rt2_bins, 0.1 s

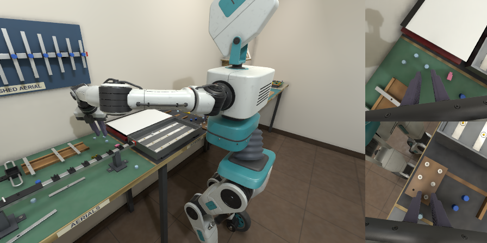R 293 -190 832, -7 19 -98, 94 34 -1, 24. L 558 416 871, 24 -29 -93, -77 -64 0, 26. Base. Camera -232 754 1306, 56 -71 -42, -78 -63 3

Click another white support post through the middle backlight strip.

0 128 128 127 128 128 128 207 128 128 128 128 128 128 204 128 128 128
